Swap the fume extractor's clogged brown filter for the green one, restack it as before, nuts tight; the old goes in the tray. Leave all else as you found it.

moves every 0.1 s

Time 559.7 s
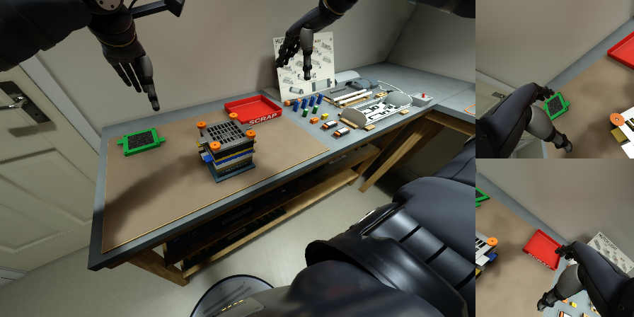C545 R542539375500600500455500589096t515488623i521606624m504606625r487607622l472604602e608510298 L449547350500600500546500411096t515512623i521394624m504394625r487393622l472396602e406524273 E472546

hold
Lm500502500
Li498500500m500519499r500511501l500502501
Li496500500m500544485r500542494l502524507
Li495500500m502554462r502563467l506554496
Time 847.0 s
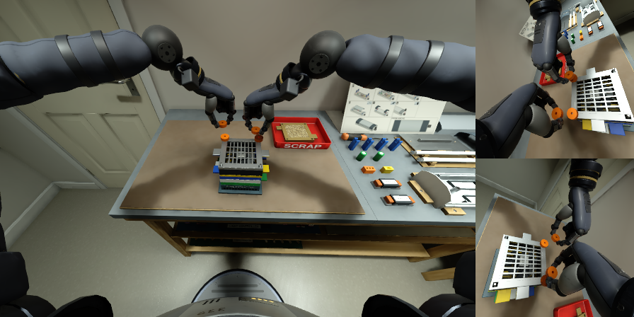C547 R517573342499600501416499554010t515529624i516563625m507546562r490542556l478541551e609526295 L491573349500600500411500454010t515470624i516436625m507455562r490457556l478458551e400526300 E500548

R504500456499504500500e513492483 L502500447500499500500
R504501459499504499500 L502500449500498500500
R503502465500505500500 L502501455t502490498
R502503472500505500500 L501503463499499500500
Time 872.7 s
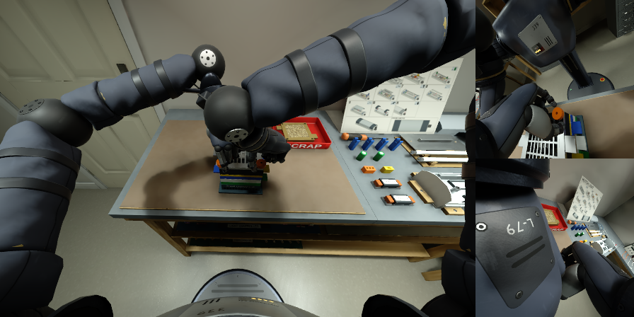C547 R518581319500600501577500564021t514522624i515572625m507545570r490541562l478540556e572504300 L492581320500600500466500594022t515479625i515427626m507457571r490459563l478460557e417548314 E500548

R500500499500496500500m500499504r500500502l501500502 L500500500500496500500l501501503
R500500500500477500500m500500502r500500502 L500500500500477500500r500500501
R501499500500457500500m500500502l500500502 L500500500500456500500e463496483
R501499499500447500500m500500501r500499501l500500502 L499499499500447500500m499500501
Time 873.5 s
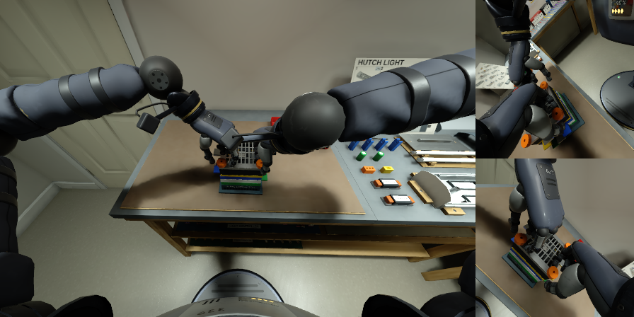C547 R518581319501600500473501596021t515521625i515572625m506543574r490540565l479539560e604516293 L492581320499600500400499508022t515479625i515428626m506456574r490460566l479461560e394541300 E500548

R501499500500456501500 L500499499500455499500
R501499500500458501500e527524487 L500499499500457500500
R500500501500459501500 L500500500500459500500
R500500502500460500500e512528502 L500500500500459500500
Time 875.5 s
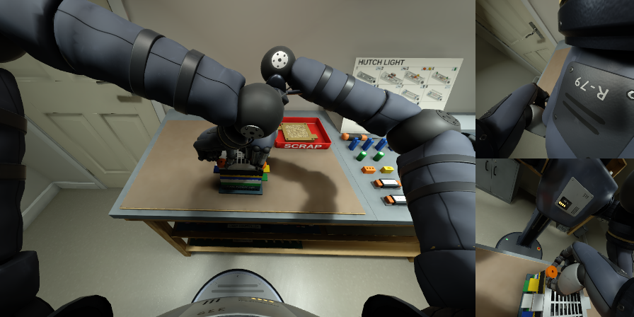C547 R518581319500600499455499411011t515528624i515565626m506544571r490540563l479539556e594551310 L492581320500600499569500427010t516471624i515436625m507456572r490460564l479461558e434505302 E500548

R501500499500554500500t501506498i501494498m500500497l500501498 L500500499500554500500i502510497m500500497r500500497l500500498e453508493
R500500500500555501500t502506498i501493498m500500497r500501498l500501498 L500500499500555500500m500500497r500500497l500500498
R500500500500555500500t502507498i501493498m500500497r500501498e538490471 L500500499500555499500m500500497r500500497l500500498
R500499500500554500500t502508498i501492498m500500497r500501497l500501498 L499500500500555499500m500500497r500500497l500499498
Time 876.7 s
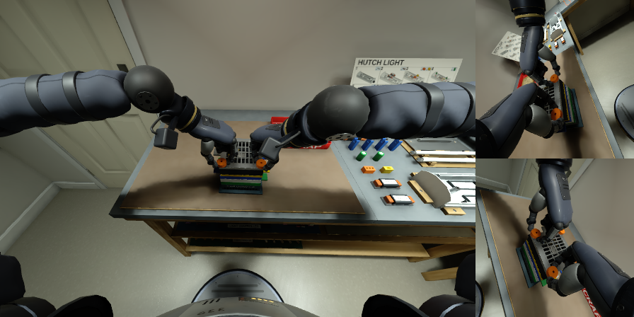C547 R519581319500600500450500587010t514530624i515564625m507545563r490543556l478542551e612530294 L492581320499600500402499482010t517471624i516436625m507455563r490458557l478458551e392536297 E500548

R499500500500548500500t504510498e456470521 L500500501500549499500
R499500500499552500500 L500500502499552500500
R499500500499554500500e443474519 L500500502499554500500
R499500500499555499500e442471512 L501500502500555499500
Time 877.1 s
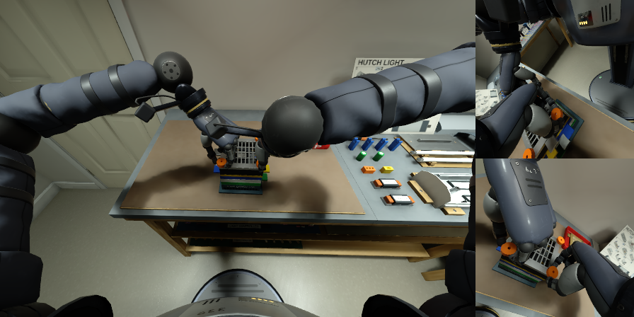C547 R519581319499600501524500597010t514530624i515564625m507545562r490543556l478542551e592518302 L492581320499600500417499555010t517471624i516436625m507455563r490458556l478458551e402545307 E500548

R499501499499555499500e441461499 L501500501500555499500t497491498r499499500
R499500499499546499500t502506499i501494499e452463491 L501499501500547500500t497494499i500505499
R499500499499526500500t500501500i500499500 L502499501500526500500t499499500i500501500r501500500
Rt500498500i500501500 Lt500501500i500499500r501501500
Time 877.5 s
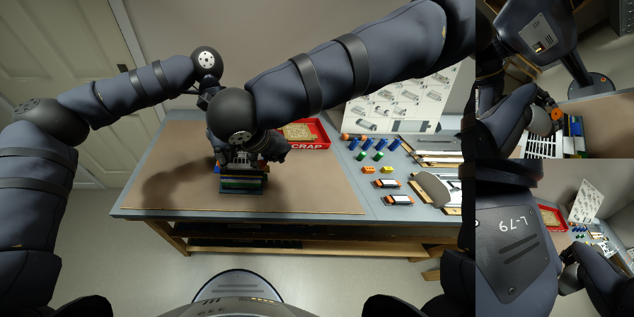C547 R519581319500600501576499564010t514530624i515565625m507545562r490543556l478542551e574506301 L492581320500600500465500594011t518472624i516436625m507455563r490457556l478458551e417547314 E500548

R500500500499501500500t500497500i500502500 Lt500502500i500498500
Rt500496500i500503500 Lt499504500i500497500
Rt500494500i500505500m500499502r500499501l500499501 Lt499505500i500495500m500500502r500500501l500501501
Rm500499505r500499502l500500503 Lt498504500i500495500m500501506r499501502l500501503
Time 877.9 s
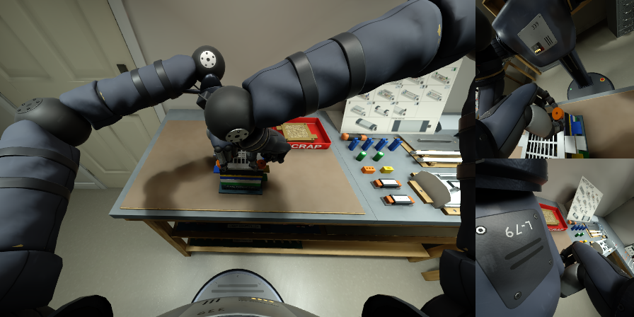C547 R518581319500600501577500564017t514525624i515569625m507545563r490543556l478542551e573506301 L492581320500600500466500594017t518476624i516432625m507455563r491458556l478459551e417547314 E500548

Rt501496500m500499506r500498506l500499504 Lt498503500r499502506l501503504
Ri500501500m500500506r500499504l501497504 Li499498500m500500506r500501504l501501505
Rm500500506r500497504l501498504 Lt499501500m500500506
R500500499500492500500m499499505r500498504l501499504 L500500500500492500500r500500502l500500502
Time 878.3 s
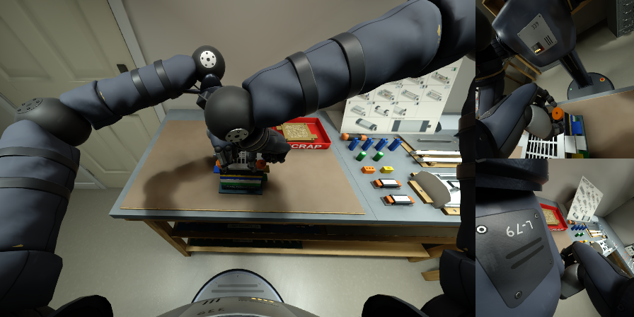C547 R518581319500600500577500564021t515522624i515572625m507544571r490541561l478539556e573506301 L492581320500600500466500594021t516478624i515428625m507456571r490459561l478461556e417547314 E500548

R500500500500470500500e523501495 L500500500500471500500l500500502
R500500500500453500500m500500502 L499500500500453500500r500500502
R501499499501447500500r500501501 L499499499500446500500r500500502l501500502
R501500499500446500500r500501501e557521486 L500499499500445500500r500500502e460489473
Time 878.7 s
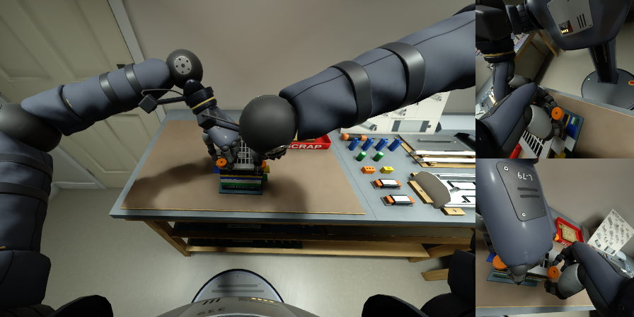C547 R518581319500600500527500596021t515521624i515572625m506543574r490539565l479539559e589509299 L492581320499600500419499558022t516479624i515428625m507456574r490459564l478461558e404546308 E500548

R501500500500447500500r500501501 L501500500500446499500r500500502
R501499500500449500500 L501500500500449499500r500500502l500500501e472477474
R501499500500453501500 L500499500500453499500
R501500500500456501500e534526485 L500499499500456500500e491471483
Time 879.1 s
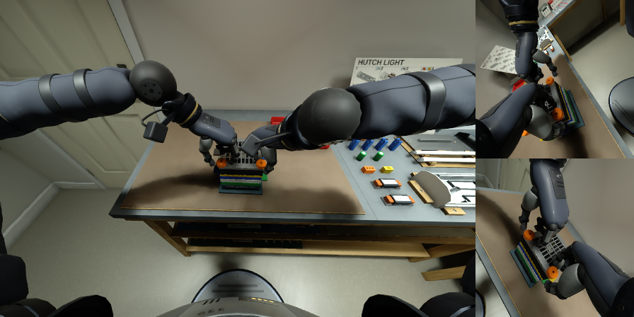C547 R518581319500600500452500588021t515521624i515572625m507544574r490540566l479539559e610521291 L492581320499600500401499485022t516479624i515428625m507456574r490460566l479461560e392537297 E500548

R500500501500458501500 L500500499500458500500
R500500501500459500500 L500500500500459499500
R500500501500460500500 L500500501500459499500e514474500
R500500501500458500500e503538511 L500499501500457500500e525467504
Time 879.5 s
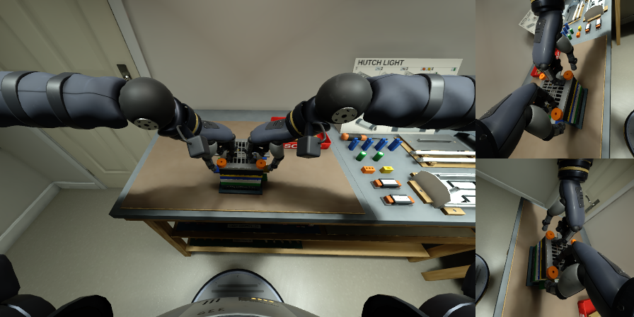C547 R518581319500600500410500543021t515521624i515572625m507544574r490540566l479539559e617531289 L492581320500600500428500430022t516479624i515428625m507456574r490460566l479461560e394525294 E500548

R500500501500455501500e495550521 L501499500500455500500
R502501501500452500500 L501500500500452500500
R501501501500449500500 L500501501499449500500e551470512
R499501500500446500500 L500500500500446500500
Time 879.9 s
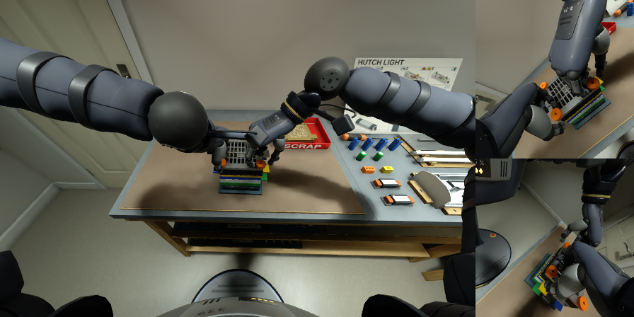C547 R518581319500600499404500473021t515521624i515572625m507544574r490540566l479539559e612546298 L492581320501600500492500400022t516479624i515428625m507456574r490460566l479461560e411512298 E500548

R499500499500445500500 L500499500500445501500
R499500499501445500500t500508500i500491500 L500500500499445501500t499492500i500508500e555486509
R499501500501445500500t500502500i500498500 L500500500499444500500t499498500i500502500
R499501500500458500500t500507499i501493499m500500498r500500499l500500499 L500500499500457500500t500493499i501507499m500500499r500500498l500500499
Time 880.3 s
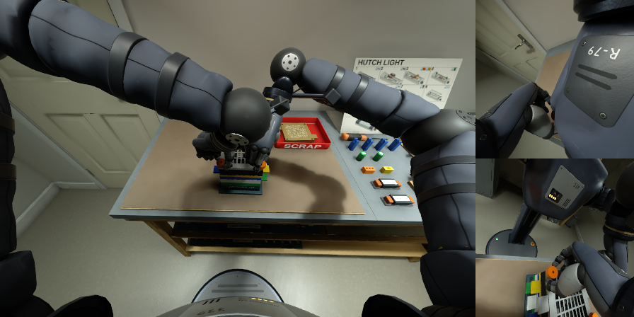C547 R518581319500600500446499416016t515525624i515568626m507544574r490540566l479539559e594551310 L492581320500600500560500420016t515475624i515431626m507456574r490460566l479461560e434505302 E500548

R499500500500480499500t500504500i501494500m499500500r500500501l500500501 L500500498500480501500t500496500i500505500m500500501r499500500l501500500
Rt500503500i500496500r500500501l500500501 Li500504500l501500500
Rt500498500i499500500m500500501 Lt500502500i500501500r500500501
Rt500503499i500496498m500500499r500500499l500500499 Lt500498499i500503499m500500499
